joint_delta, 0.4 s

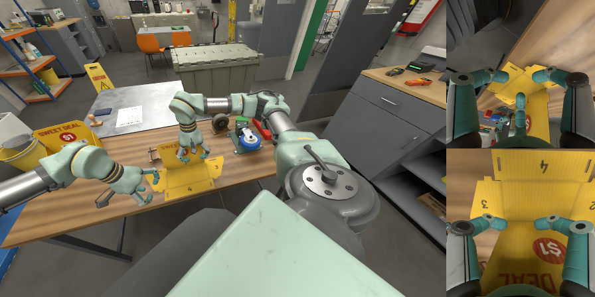R joints 74 50 -76 107 -134 116 165, 458 -257 911, -6 4 -100, 84 54 -3, 49, tips 0 -32 133, 28 16 133, -28 16 133. L joints 87 16 -99 96 -105 74 95, 454 -50 896, -9 -32 -94, 77 57 -27, 42, tips 0 29 132, 25 -15 133, -25 -15 133. Torso joints 369. Base. Head -45 47. Camera 79 -55 1404, 48 -48 -73, -70 -71 0

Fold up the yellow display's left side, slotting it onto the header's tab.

R489496495487504494493499t500500500i500500500m500500500 L526353427249531610350501t500500500i500500500m500500500 B500500500
